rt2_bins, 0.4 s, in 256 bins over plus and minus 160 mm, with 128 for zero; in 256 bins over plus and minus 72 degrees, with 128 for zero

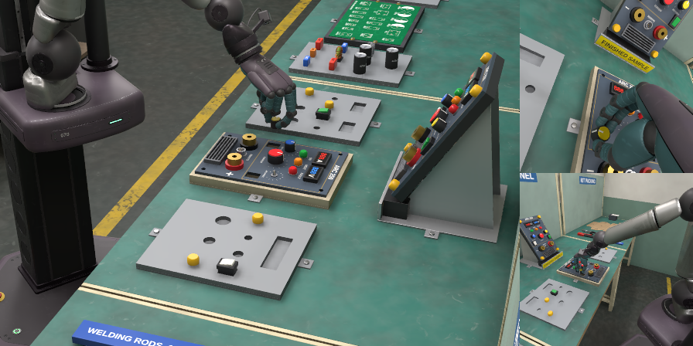R 480 292 75, -1 1 -100, 93 37 -1, 15, tips 15 31 124, 24 61 125, 6 60 125, -10 43 56, -22 42 51. Base. Camera 1744 -599 870, -71 48 -51, 56 83 0

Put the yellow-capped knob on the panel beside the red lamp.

0 161 104 128 128 128 76 255 128 128 128 128 128 128 128 128 128 128 128 128 128 128 128 128 128 128
